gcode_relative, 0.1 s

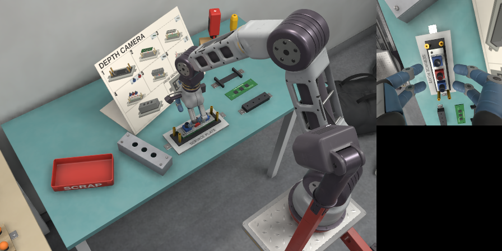R 787 138 102, 1 1 -100, 99 -14 0, 55, tips 18 -38 140, 18 34 133, -18 34 133, -18 -34 134. Camera 92 653 1150, 50 -36 -79, -59 -81 0

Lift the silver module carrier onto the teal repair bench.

G91 G1 X-0.8 Y-7.8 Z-3.3 A-0.1 B0.1 C2.3 S52.1
M100 (thumb) 0.0 0.3 -1.1
